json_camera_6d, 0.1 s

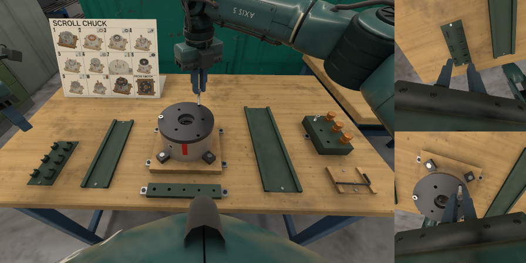R 5 -123 499, 1 69 72, 88 -34 32, 12. L -433 -21 435, 0 67 74, 86 38 -35, 29. Base. Head 2 47. Camera 1331, 0 -68 -73
{"right": {"position": [0.005, -0.123, 0.499], "rotation": [-0.467, -0.638, 0.612, 0.884, -0.343, 0.316], "gripper": 0.012}, "left": {"position": [-0.433, -0.021, 0.435], "rotation": [0.515, -0.633, 0.577, 0.857, 0.382, -0.346], "gripper": 0.029}, "base": [0.000, 0.000, 0.000], "head": [0.028, 0.820]}

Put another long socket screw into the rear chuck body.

{"right": {"position": [0.006, -0.122, 0.502], "rotation": [-0.466, -0.639, 0.612, 0.885, -0.343, 0.316], "gripper": 0.000}, "left": {"position": [-0.433, -0.021, 0.435], "rotation": [0.515, -0.633, 0.577, 0.857, 0.382, -0.346], "gripper": 0.029}, "base": [0.000, 0.000, 0.000], "head": [0.029, 0.820]}
